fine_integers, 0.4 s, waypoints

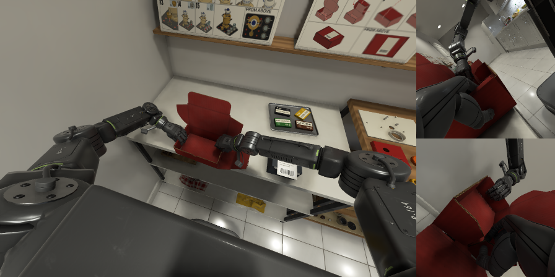R 483 72 814, 23 6 -97, 16 98 9, 0, tips 15 31 90, 16 42 92, 6 38 50, -9 36 47, -18 35 43. L 455 279 813, -8 -34 -94, 9 93 -35, 5, tips 14 -33 102, 17 -51 104, 3 -51 104, -10 -55 102, -23 -56 92. Base. Head 18 55. Camera 121 25 1419, 54 18 -82, 31 -95 0
48281,7213,81419,2478,29074,1104,0,1533,3114,9036,1646,4235,9230,559,3835,5035,-865,3575,4719,-1832,3476,4272,45467,27893,81280,-1577,-30291,5379,513,1368,-3295,10245,1745,-5075,10369,332,-5060,10409,-1012,-5480,10165,-2287,-5638,9151,0,0,0,3141,9600

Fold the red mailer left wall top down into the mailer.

48326,7084,80802,2519,29141,1050,40,2046,4699,8039,1796,3140,8500,547,3750,5224,-893,3514,4697,-1799,3477,4263,45492,27584,80992,-1449,-30812,1114,0,1254,-4199,9927,1754,-4989,10373,382,-5012,10359,-1013,-5307,10166,-2278,-5473,9150,5,-1,-2,3133,9600
